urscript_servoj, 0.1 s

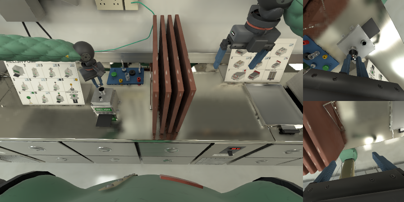R joints 65 60 -45 138 98 -114 75, 508 -269 1346, 0 0 -100, 0 -100 0, 110. L joints 100 59 -121 119 -97 67 97, 650 310 1079, 0 0 -100, -60 80 -1, 18. Torso joints 901. Base. Camera 136 2 1650, 58 1 -82, 2 -100 0
servoj([1.1318, 1.0512, -0.7912, 2.4164, 1.7188, -1.9870, 1.3101]) # right
rq_move(0) # right
servoj([1.7438, 1.0297, -2.1130, 2.0738, -1.6949, 1.1748, 1.6880]) # left
rq_move(213) # left
set_torso([0.901])
set_base([0.000, 0.000, 0.0000])

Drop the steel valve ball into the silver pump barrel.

servoj([1.7299, 1.0257, -2.1148, 2.0672, -1.7056, 1.1650, 1.6901]) # left
rq_move(255) # left
set_base([0.000, 0.000, -0.0002])
